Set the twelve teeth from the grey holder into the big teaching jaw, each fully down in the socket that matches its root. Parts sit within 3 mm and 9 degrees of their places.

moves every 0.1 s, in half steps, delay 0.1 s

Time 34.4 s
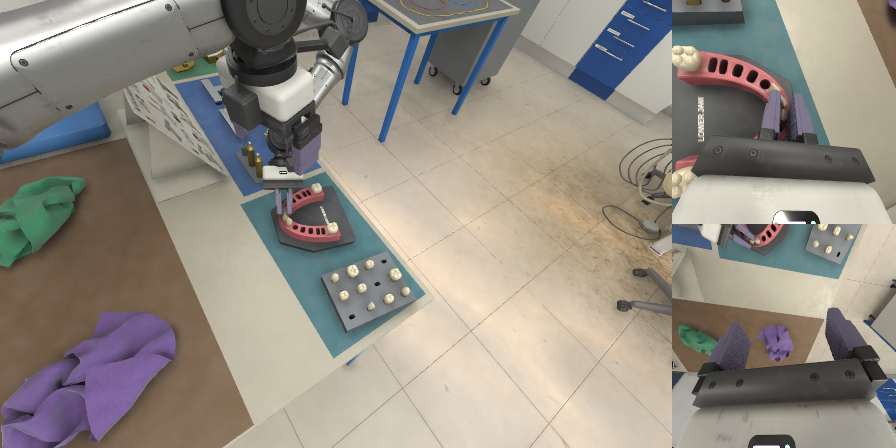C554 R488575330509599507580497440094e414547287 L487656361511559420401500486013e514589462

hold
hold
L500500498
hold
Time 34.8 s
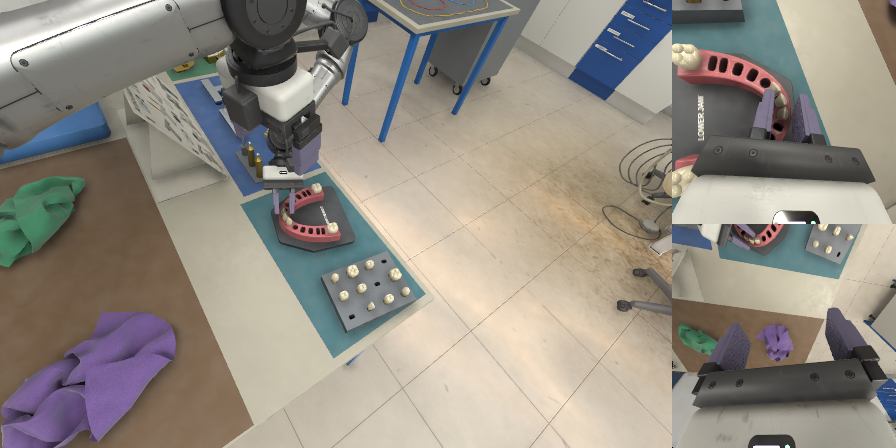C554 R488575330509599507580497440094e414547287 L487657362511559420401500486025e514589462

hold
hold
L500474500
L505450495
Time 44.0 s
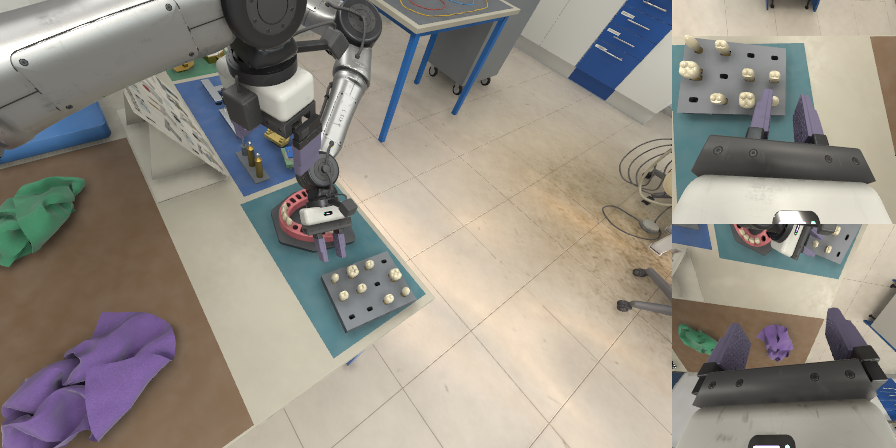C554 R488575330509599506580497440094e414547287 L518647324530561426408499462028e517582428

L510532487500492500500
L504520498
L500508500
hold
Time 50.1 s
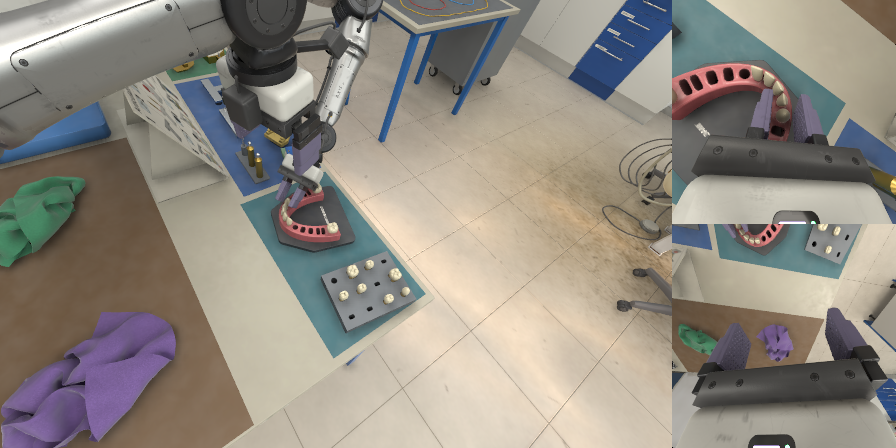C554 R488575330509599507580497440094e414547287 L487657370462561430412500547028e520573460

L528442481502490500500
L554446459502478500500
L577462440502466500500
L592484428502456500500
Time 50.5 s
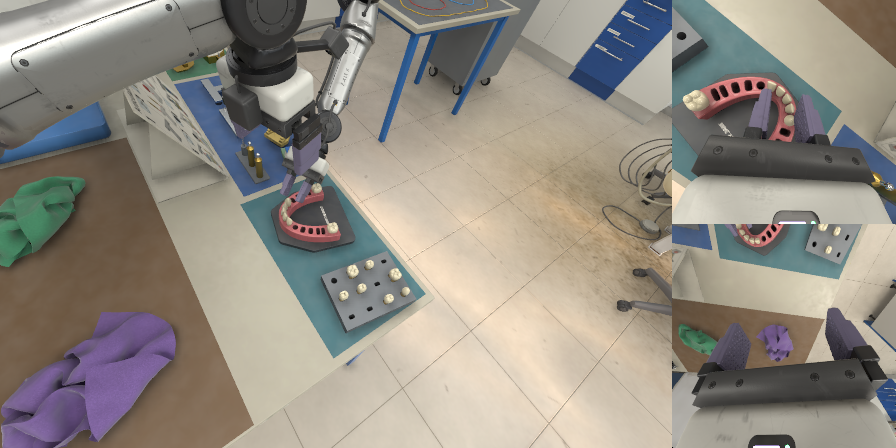C554 R488575330509599507580497440094e414547287 L494646364470561427408500538031e522563457

L600496424502448498500
L604500423502444498500e498532464
L604502425504444500500
L602502427504444500500
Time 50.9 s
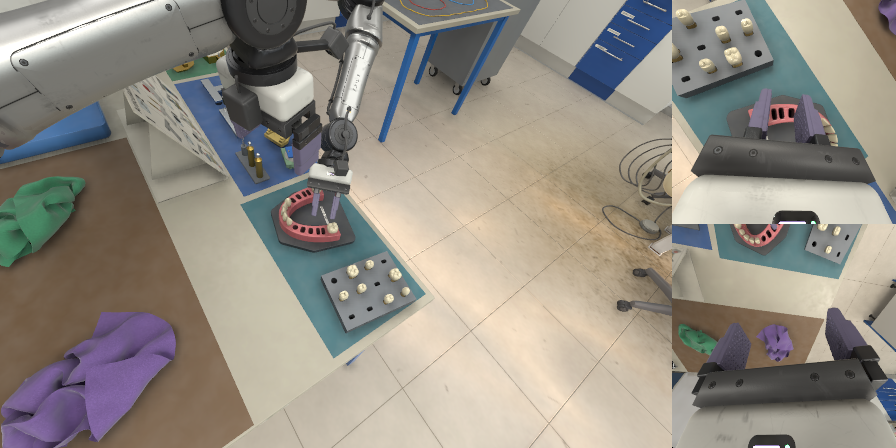C554 R488575330509599507580497440094e414546287 L515644349498563422400500502031e522567449

L600504430502448500500
L593510434502452500500
L576522447502462500500
L556534459502472500500
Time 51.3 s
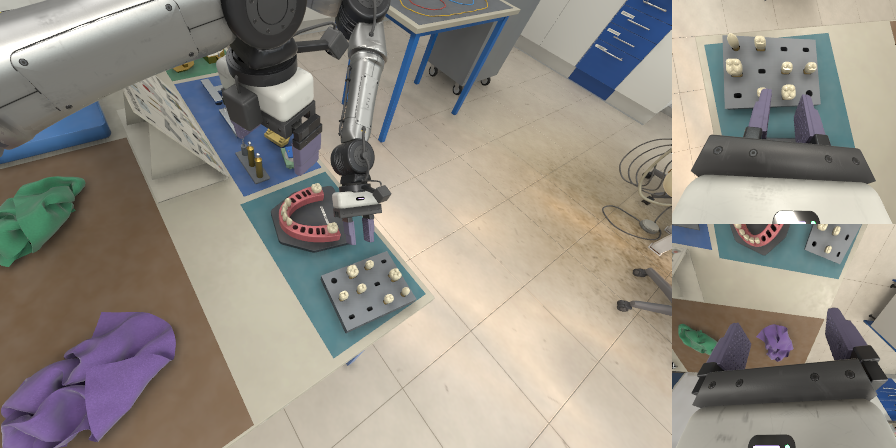C554 R488575330509599507580497440094e414546287 L535646335525564428406500467031e520572435

L532538478500484500500
L513530492500492498500
L504520502
hold
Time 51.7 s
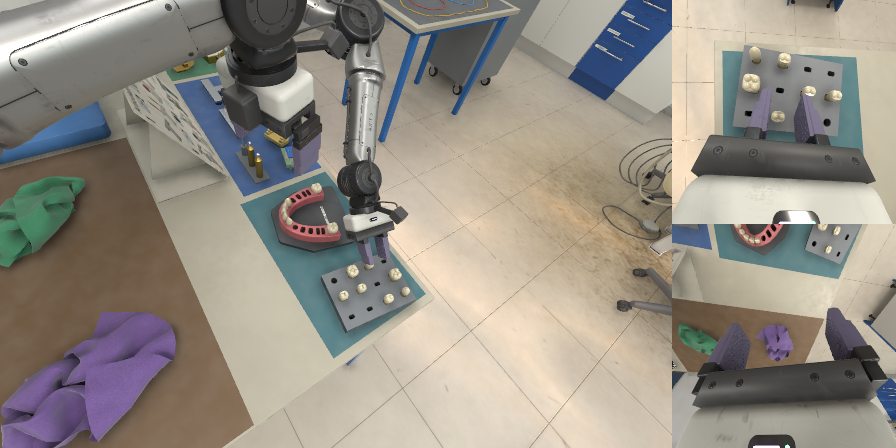C554 R488575330509599507580497440094e414546287 L541652331532565431410500457031e518577430

hold
hold
hold
L500514500
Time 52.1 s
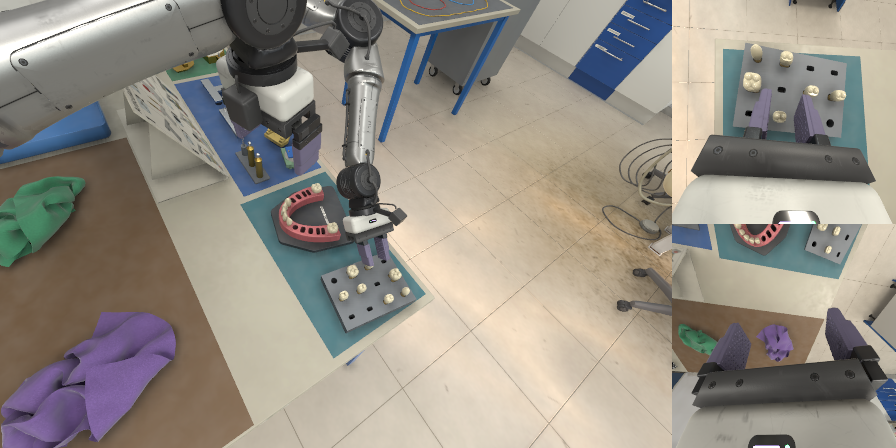C554 R488575330509599507580497440094e414546287 L541653331533564431410500457031e518577430

L500526500
L498534498
L500532500500498500469
L500522500
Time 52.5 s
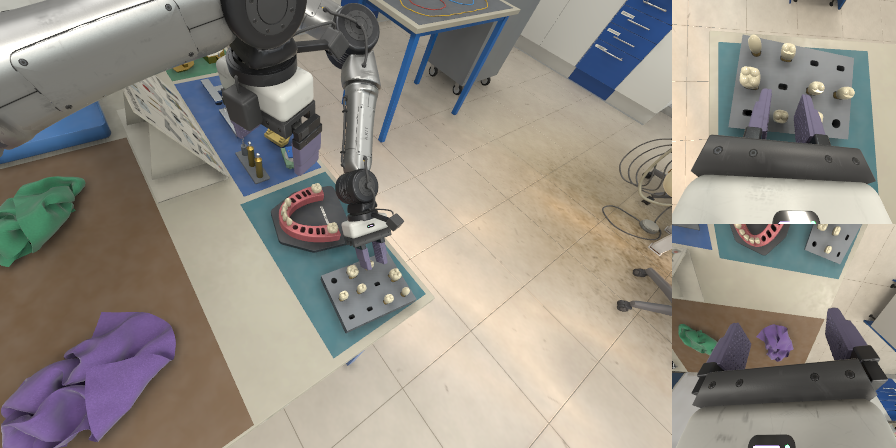C554 R488575330509599507580497440094e414546287 L541659330533564431410500457031e517582429

L500514502
L500506500
hold
hold
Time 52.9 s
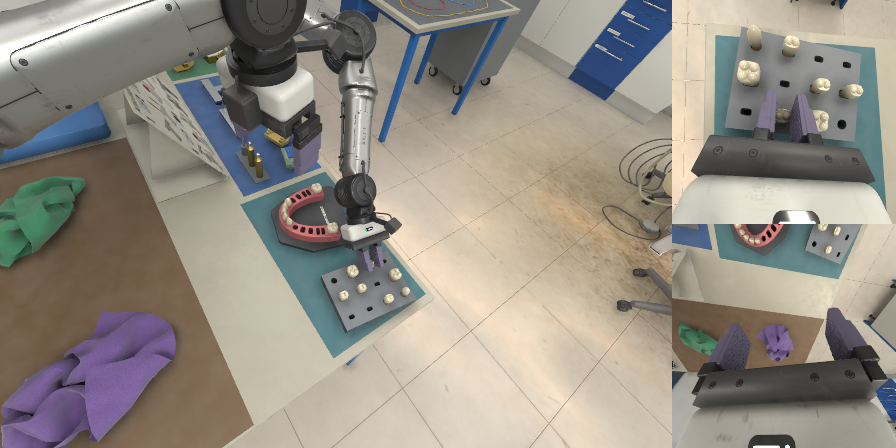C554 R488575330509599507580497440094e414546287 L541661330533564431410500457019e516584429

hold
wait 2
L500476500
L500450500500502500500
L497416504496510498500
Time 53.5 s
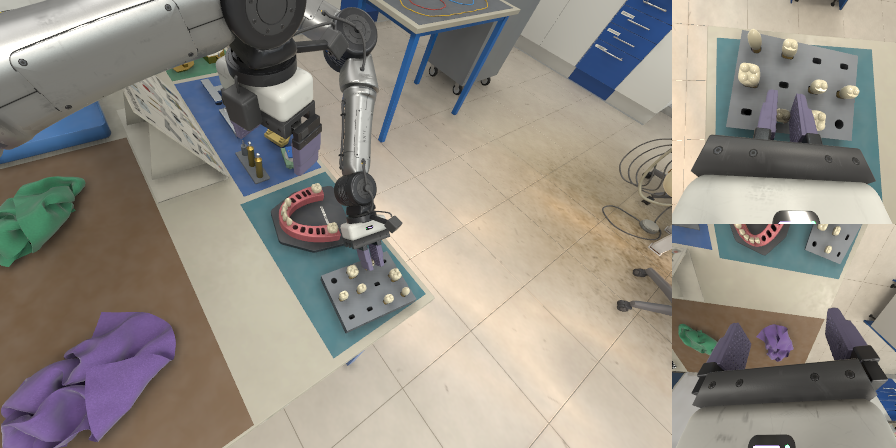C554 R488575330509599507580497440094e414546287 L541656330533564431410500457018e517580430

L487398512490518497500
L464400533483532496500
L438418554477544495500
L416450573475554495500
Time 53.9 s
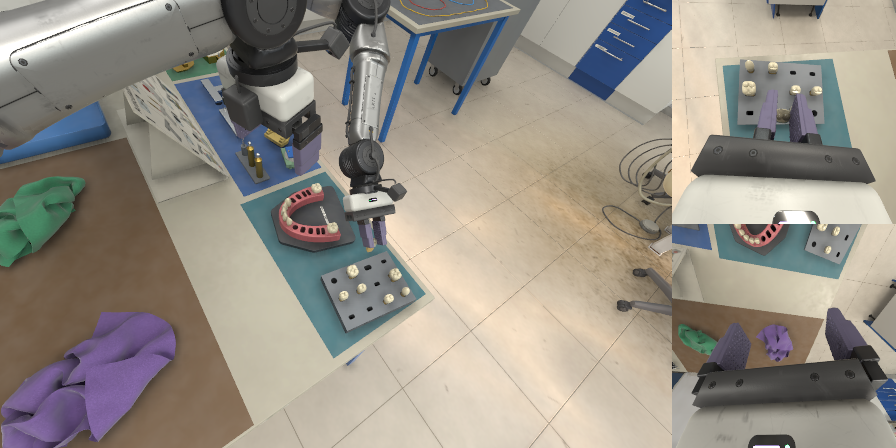C554 R488575330509599507580497440094e414546287 L534636336520555419403500476018e521570445

L403480584478562499500
L398496587488566499500
L396500587498568500500
L395502585510566499500e508432517
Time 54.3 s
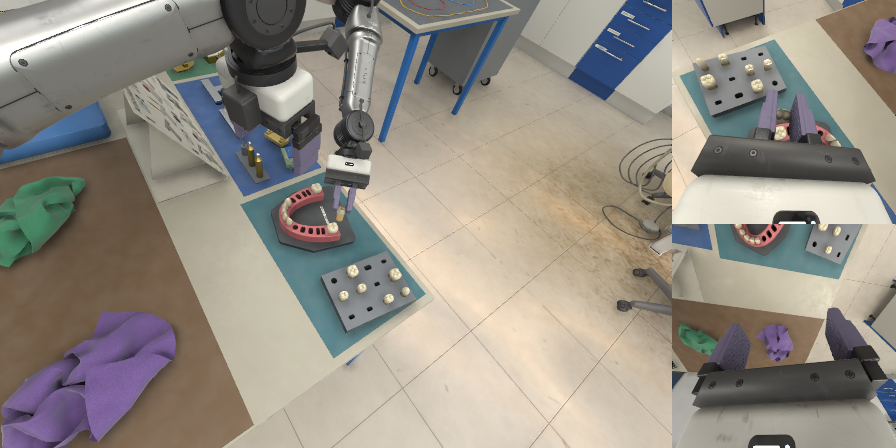C554 R488575330509599507580497440094e414546287 L513633354482548414402501521018e520568463

L397506585517564494500e511416495
L399518585523558489500
L409534577523550487500
L438554554517534492500
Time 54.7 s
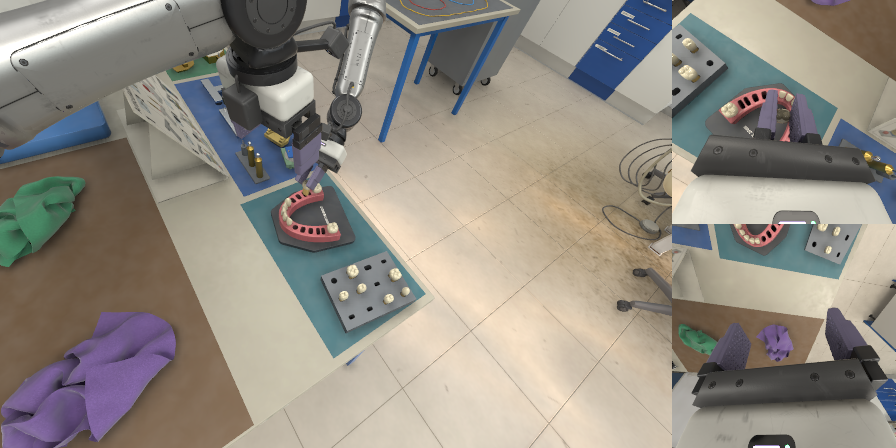C554 R488575330509599507580497440094e414547287 L493637371454560435418501558018e522554461

L469568528511520495500
L489560509
L496540502
L500520502
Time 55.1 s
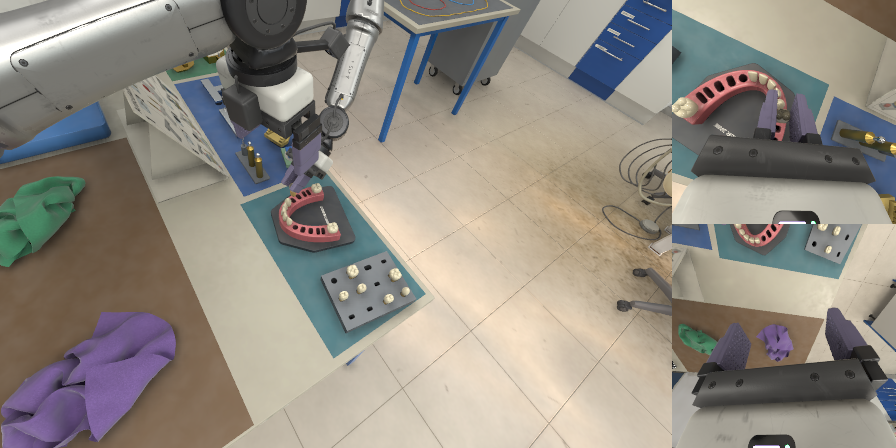C554 R488575330509599507580497440094e414547287 L489648374450564442424500565018e522559456

hold
hold
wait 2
L500502500500502500500
L500506500
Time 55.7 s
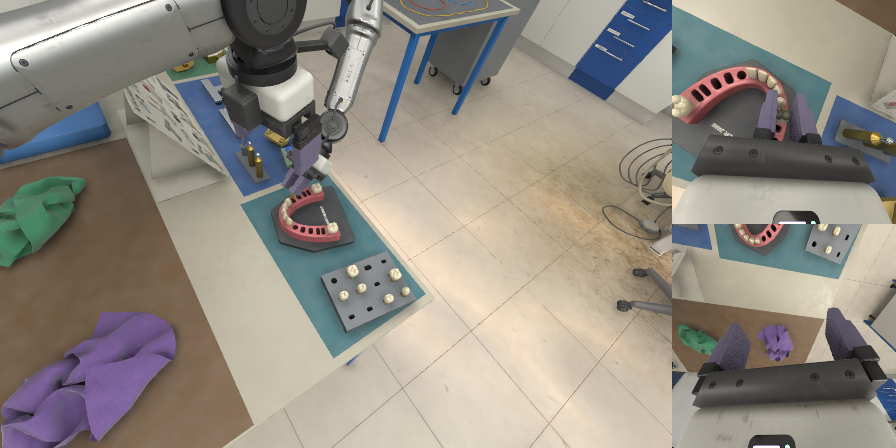C554 R488575330509599507580497440094e414547287 L489649374450564442424500565018e522560456

L500510498
L500512500
L500512500
L500512500
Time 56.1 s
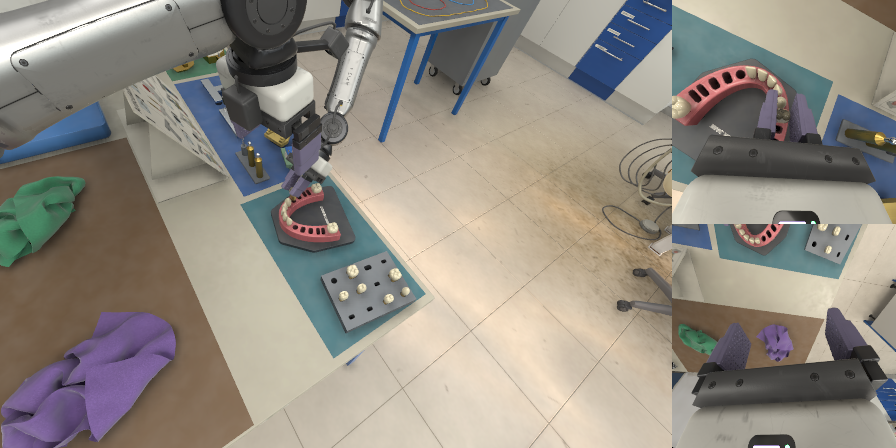C554 R488575330509599507580497440094e414547287 L489651374450564442424500565018e522562456

L500512500
L500510500
L500512500
L500512500
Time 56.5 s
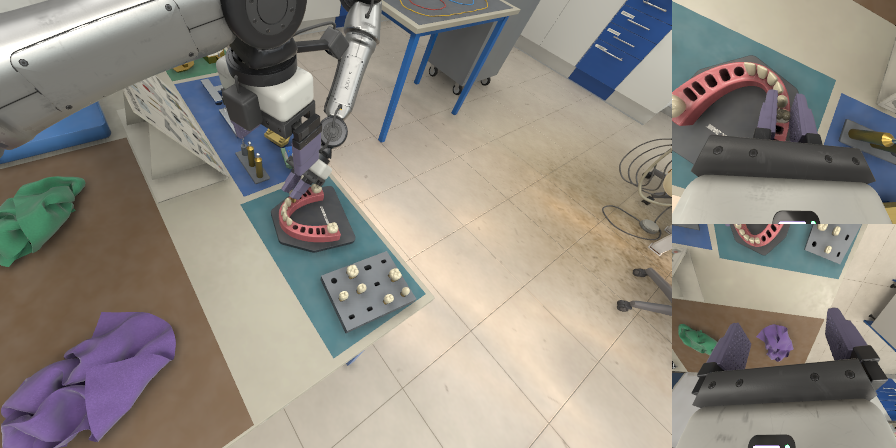C554 R488575330509599507580497440094e414547287 L489653374450564442424500565018e522563456

L500512500
L500512500
L500512500
L500510500500500500513
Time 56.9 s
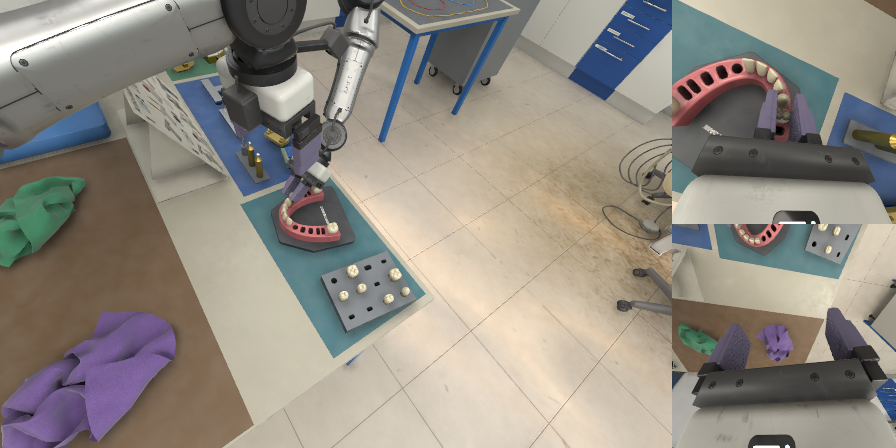C554 R488575330509599507580497440094e414547287 L489656374450564442424500565018e522566455

L500506500
hold
hold
hold
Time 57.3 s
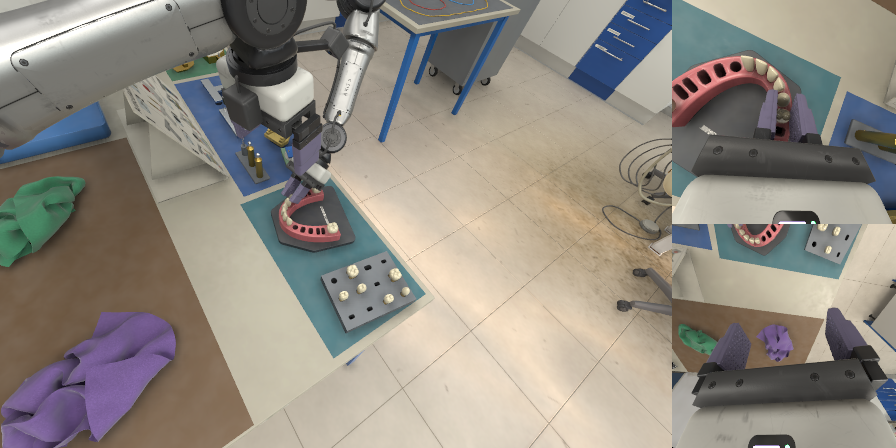C554 R488575330509599507580497440094e414547287 L489657374450564442424500566026e521567455

hold
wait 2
L500476500
L503452496500498500500e506456497
L520440465500486500500
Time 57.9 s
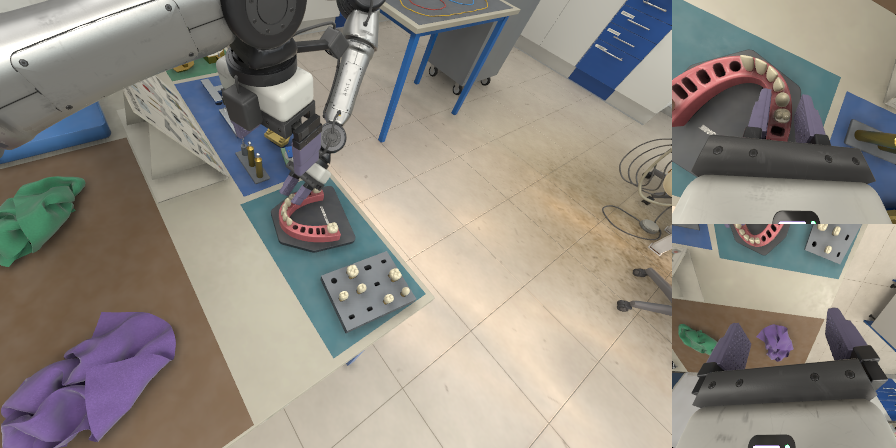C554 R487575330509599507580497440094e414547287 L489654374450564442424500565031e522563455

L538444431500472500500
L551464403498456500500
L561486388496446502500
L565498383496438502500
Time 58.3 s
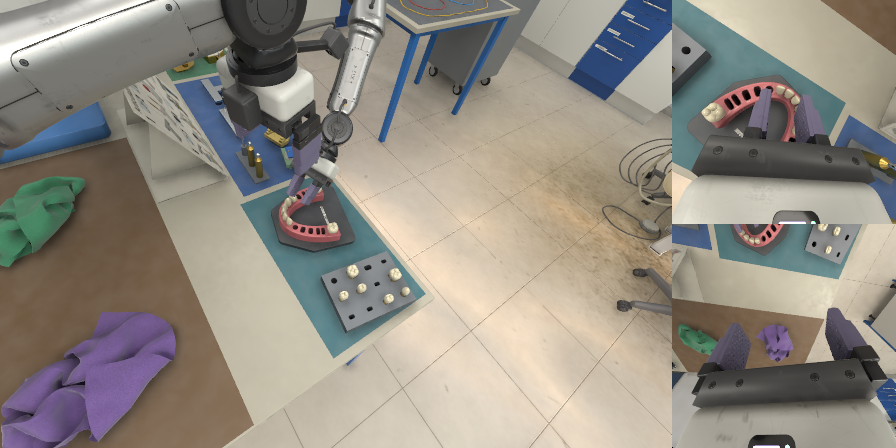C554 R488575330509599507580497440094e414547287 L497645359465564432411500546031e523560448

L566500381496434500500
L567500383498432498500
L567502385498432498500
L565502387496436498500e479542412
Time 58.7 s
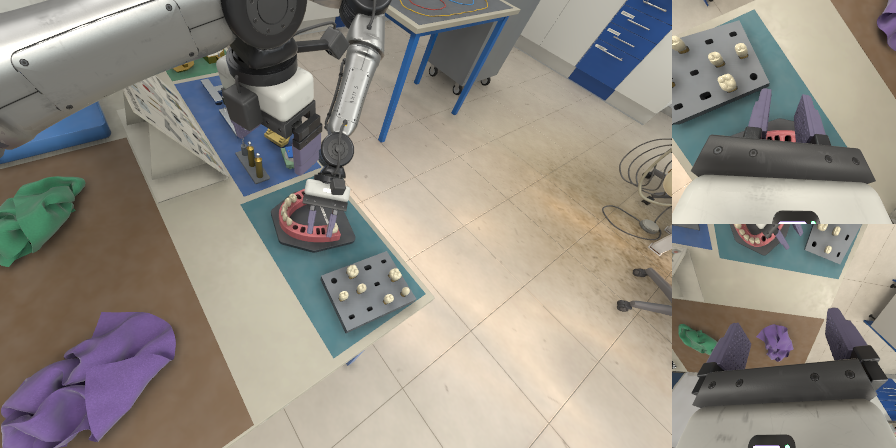C554 R488575330509599507580497440094e414547287 L511644334499562422400500501031e521567433

L562506392496442498500e473542409
L552520411498454498500e468544415
L538532433498466498500
L523538461500478500500
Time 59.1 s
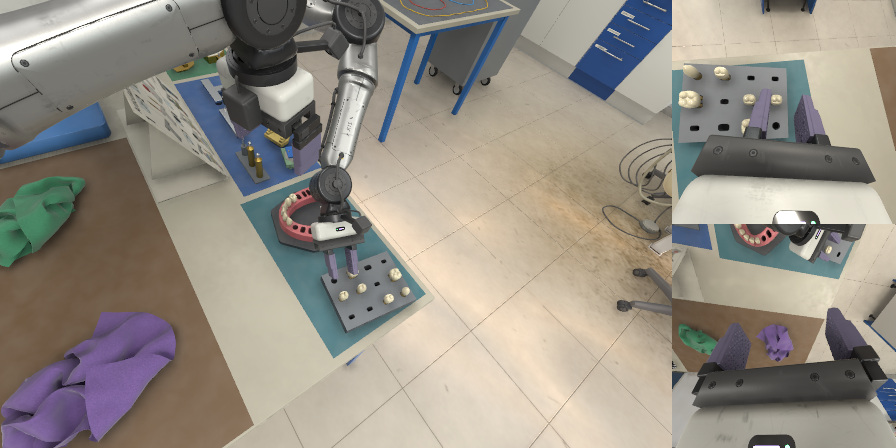C554 R488575330509599506580497440094e414546287 L523647314528560425407500464031e515576415

L510534485500488500500
L504520498
hold
L500502500
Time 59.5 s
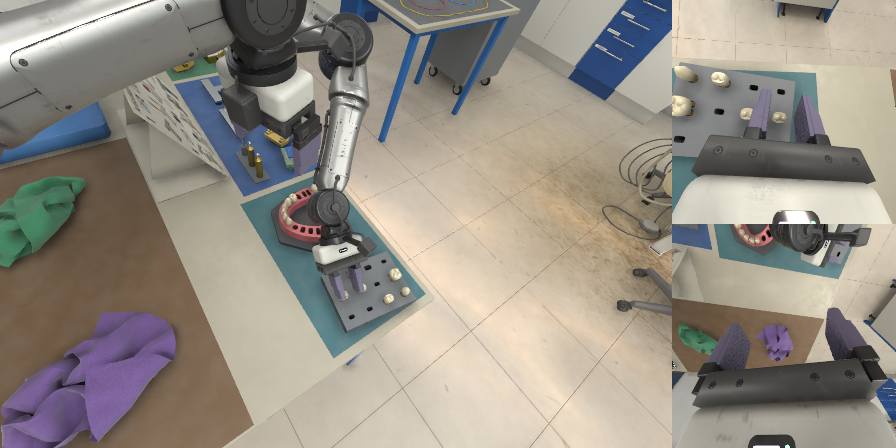C554 R488575330509599507580497440094e414547287 L526652310534560428410500457031e513580412

hold
hold
L500514500
L500528500
L498534500
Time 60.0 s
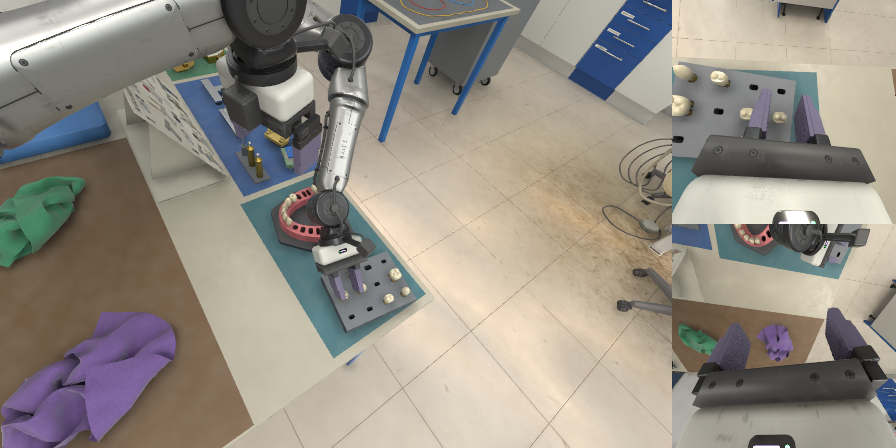C554 R488575330509599507580497440094e414547287 L526654310534560428410500457031e512582412

L498530502500498500469
L500522500
L500514500
L500506500
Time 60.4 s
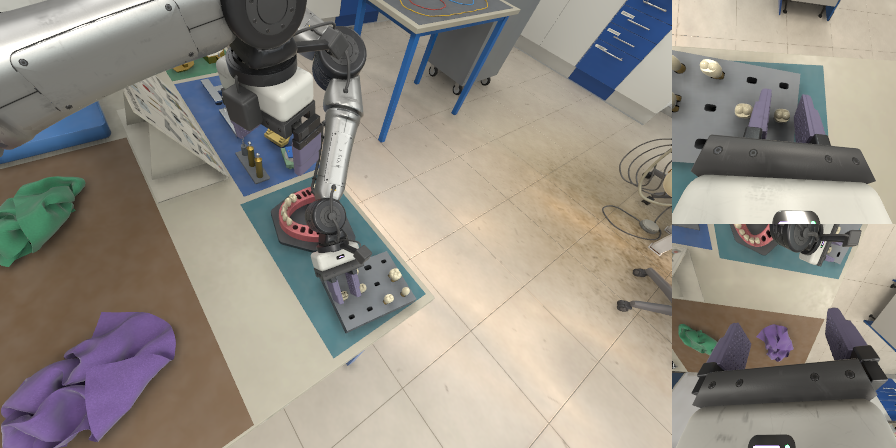C554 R488575330509599507580497440094e414547287 L525660310535560428410500457027e510586411

hold
hold
L500476500
L498448502500502500500
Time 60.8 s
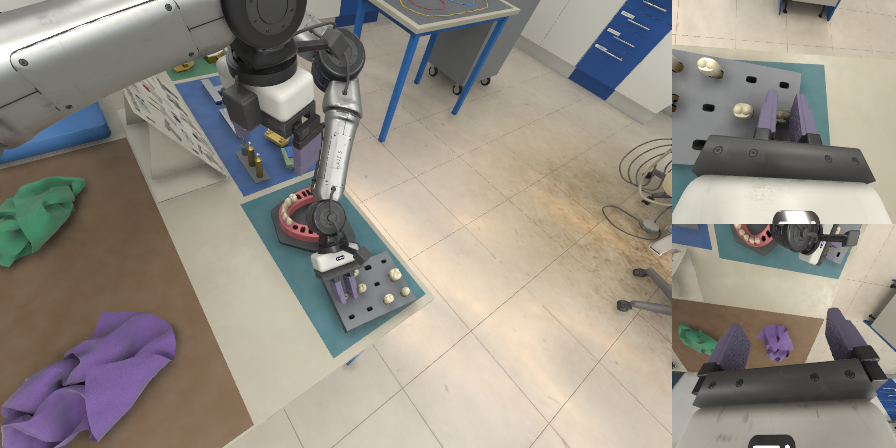C554 R488575330509599507580497440094e414547287 L525660310535560428410500457018e510585412

L497410508496512498500
L491394523494524497500
L474406555492538497500
L458434588488552497500
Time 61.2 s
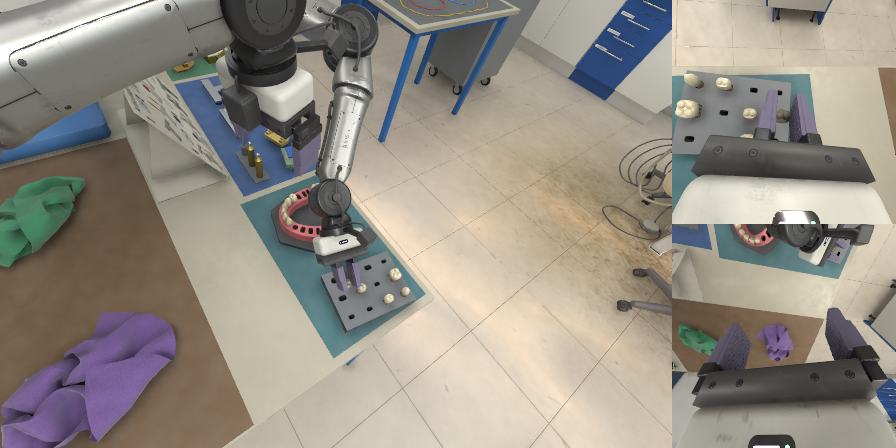C554 R488575330509599507580497440094e414547287 L524641314527557423406500467018e518571422

L447466611486562500500
L442488620488568501500
L440500622494570501500
L440500622500572500500
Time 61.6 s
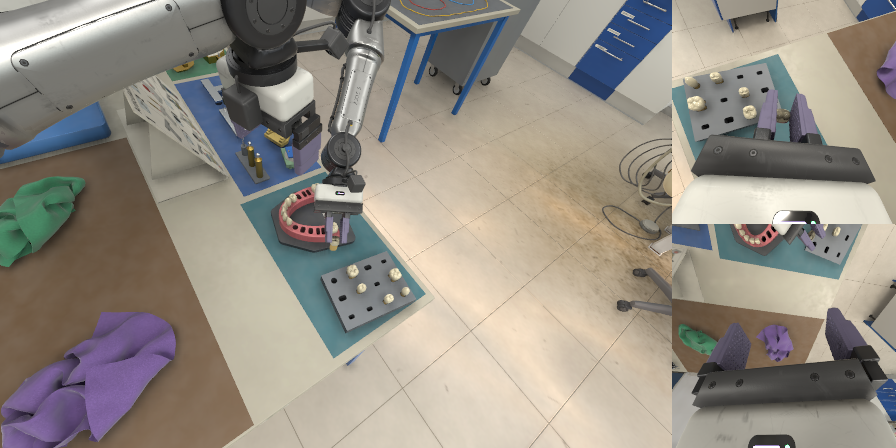C554 R488575330509599507580497440094e414547287 L513635336491550414401500510018e522569448

L440502624506572499500
L441504626510572497500
L439510626511566495500e499458542
L442520622511558493500e497472539
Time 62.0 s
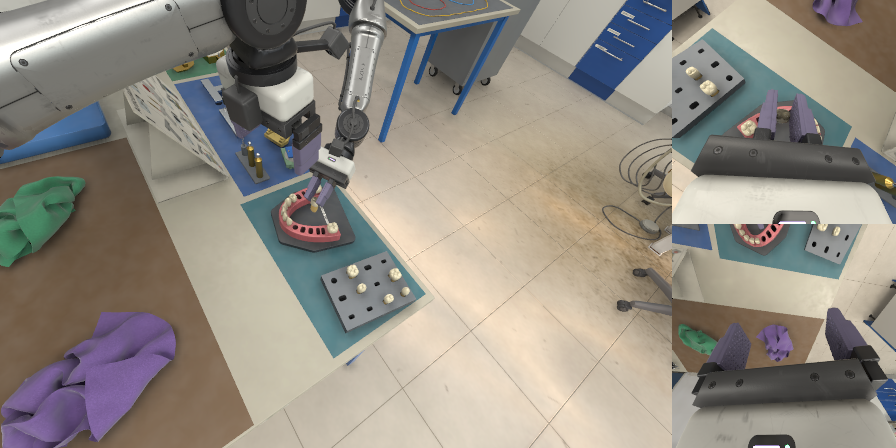C554 R488575330509599507580497440094e414547287 L500635362453554431418501557018e521561461

L458544590509542495500e495506525
L476564551506526497500e496532502
L488560520504512498500e499532488
L497542506e499524490
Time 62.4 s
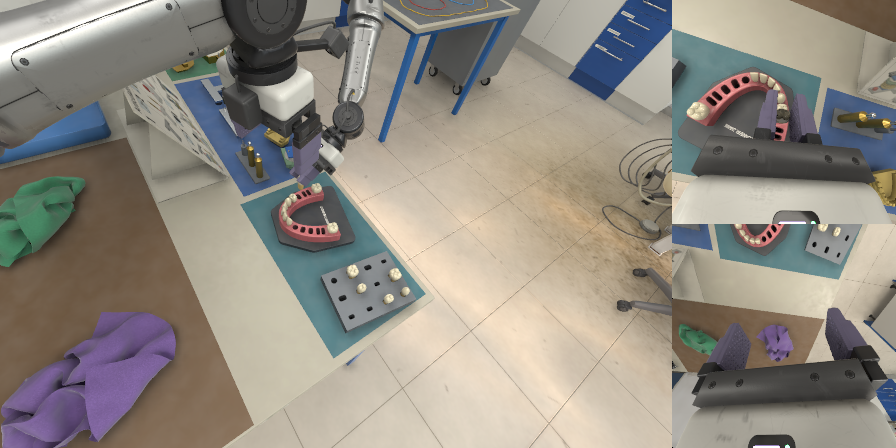C554 R488575330509599507580497440094e414546287 L493643377439559447434500575018e521563464

L500522502e499512494
Le500504498
hold
hold
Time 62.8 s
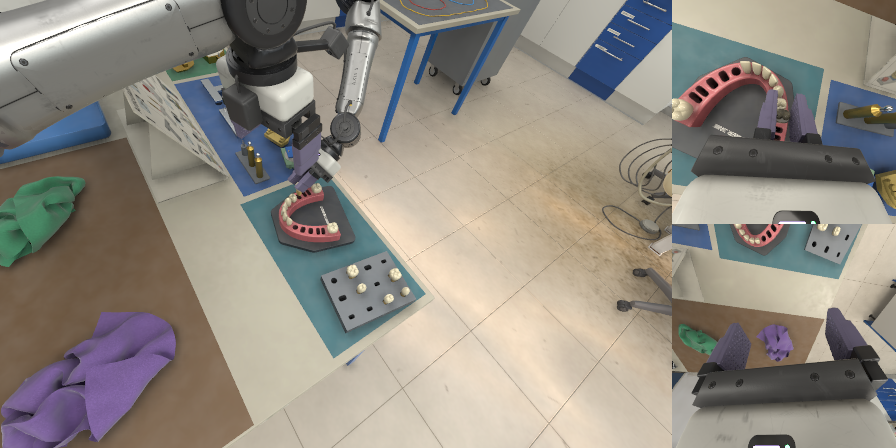C554 R488575330509599507580497440094e414547287 L492649378439560449435500576018e521566462

hold
L502502500
L502504500498500500500
L500508500
L500512502
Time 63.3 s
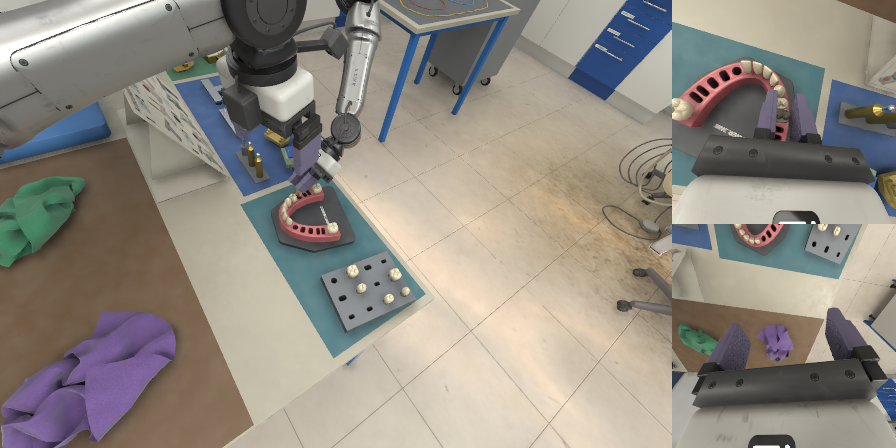C554 R488575330509599507580497440094e414547287 L492650378439560448435500576018e520567462

L500512500
L500512500
L500512500
L500512500
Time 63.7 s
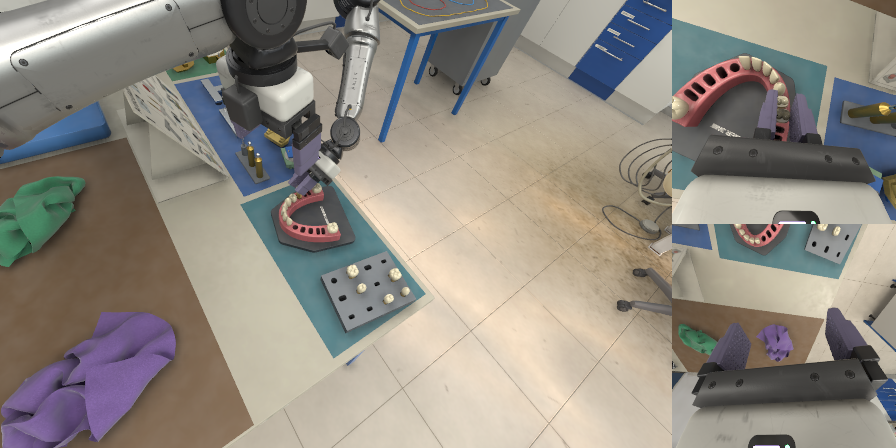C554 R488575330509599507580497440094e414547287 L492652378439560448435500576018e520569462

L500512500
L500512500
L500512500
L502512500
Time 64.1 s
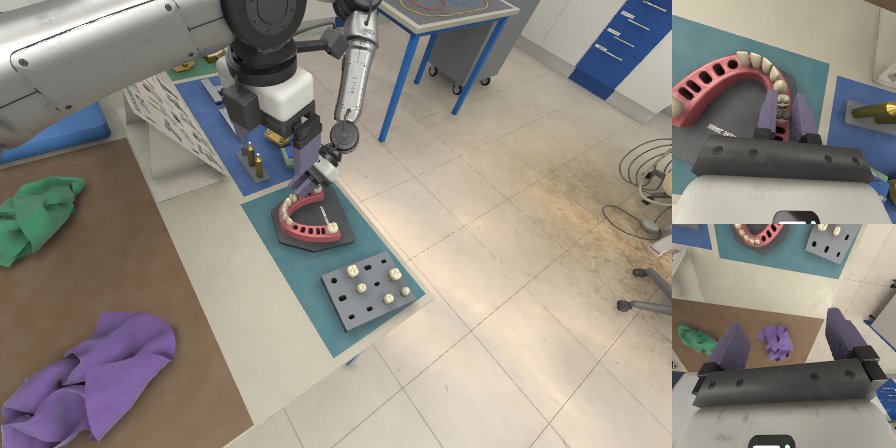C554 R488575330509599507580497440094e414547287 L492655378439560448435500576018e520571461

L502512500
L502508500500500500513
L502504500
hold
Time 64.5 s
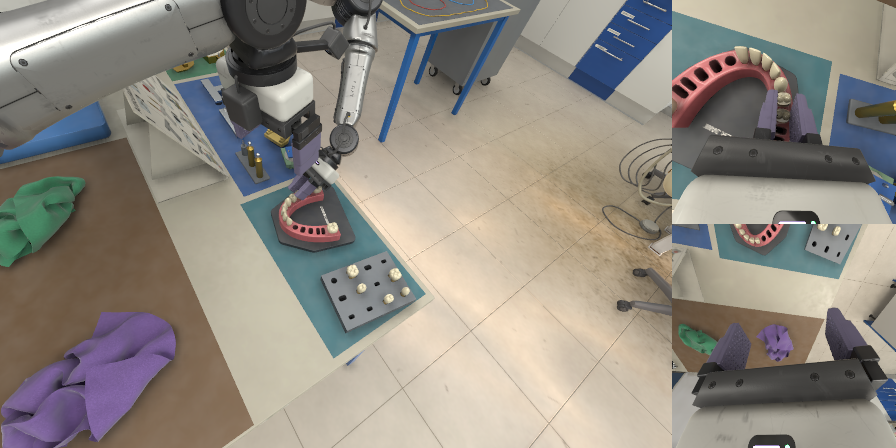C554 R488575330509599507580497440094e414547287 L492657378439560448436500576018e520572461

hold
hold
hold
hold
